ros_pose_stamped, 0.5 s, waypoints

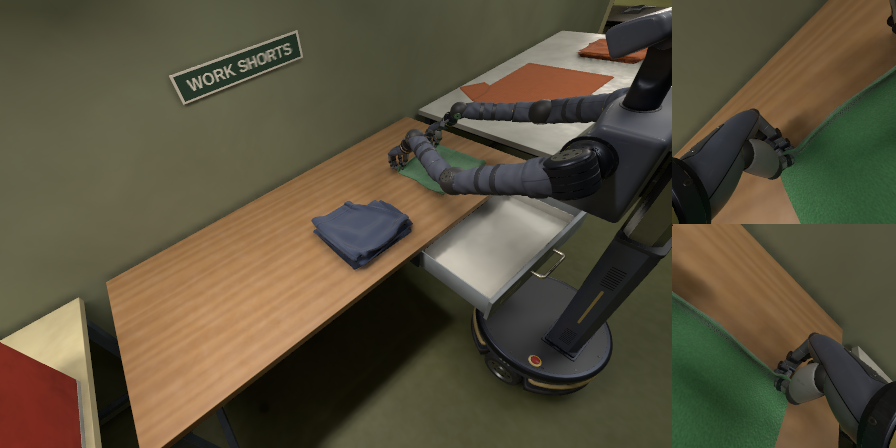R 753 -131 146, 1 0 -100, 99 11 1, 1, tips 14 35 123, 21 51 126, 6 52 126, -13 47 122, -28 49 109. L 751 102 147, 1 0 -100, -99 11 -1, 0, tips 14 -34 124, 21 -50 125, 2 -48 126, -12 -47 122, -28 -49 110. Base. Camera -119 998 1013, 63 -35 -69, -61 -78 -16
right_pose: {position: {x: 0.7530, y: -0.1306, z: 0.1458}, orientation: {x: 0.668, y: 0.744, z: 0.002, w: 0.003}}
right_gripper: {position: 0.0008}
right_thumb: {thumb_x: 0.0143, thumb_y: 0.0355, thumb_z: 0.1232}
right_index: {index_x: 0.0214, index_y: 0.0508, index_z: 0.1258}
right_middle: {middle_x: 0.0055, middle_y: 0.0518, middle_z: 0.1256}
right_ring: {ring_x: -0.0127, ring_y: 0.0469, ring_z: 0.1216}
right_little: {little_x: -0.0279, little_y: 0.0487, little_z: 0.1093}
left_pose: {position: {x: 0.7507, y: 0.1021, z: 0.1473}, orientation: {x: -0.668, y: 0.744, z: -0.001, w: 0.003}}
left_gripper: {position: 0.0000}
left_thumb: {thumb_x: 0.0139, thumb_y: -0.0343, thumb_z: 0.1243}
left_index: {index_x: 0.0211, index_y: -0.0499, index_z: 0.1255}
left_middle: {middle_x: 0.0020, middle_y: -0.0481, middle_z: 0.1262}
left_ring: {ring_x: -0.0123, ring_y: -0.0470, ring_z: 0.1219}
left_little: {little_x: -0.0276, little_y: -0.0489, little_z: 0.1097}
base: {forward: 0.0000, left: 0.0000, turn_left: 0.000}

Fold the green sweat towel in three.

right_pose: {position: {x: 0.7423, y: -0.1329, z: 0.1753}, orientation: {x: 0.671, y: 0.741, z: 0.009, w: 0.008}}
right_gripper: {position: 0.0000}
right_thumb: {thumb_x: 0.0188, thumb_y: 0.0632, thumb_z: 0.1108}
right_index: {index_x: 0.0190, index_y: 0.0313, index_z: 0.1166}
right_middle: {middle_x: 0.0052, middle_y: 0.0418, middle_z: 0.1204}
right_ring: {ring_x: -0.0126, ring_y: 0.0475, ring_z: 0.1216}
right_little: {little_x: -0.0278, little_y: 0.0487, little_z: 0.1093}
left_pose: {position: {x: 0.7386, y: 0.1020, z: 0.1758}, orientation: {x: -0.676, y: 0.737, z: -0.009, w: 0.009}}
left_thumb: {thumb_x: 0.0190, thumb_y: -0.0670, thumb_z: 0.1100}
left_index: {index_x: 0.0191, index_y: -0.0309, index_z: 0.1165}
left_middle: {middle_x: 0.0049, middle_y: -0.0377, middle_z: 0.1206}
left_ring: {ring_x: -0.0123, ring_y: -0.0477, ring_z: 0.1219}
left_little: {little_x: -0.0277, little_y: -0.0488, little_z: 0.1097}
base: {forward: -0.0001, left: 0.0000, turn_left: 0.000}
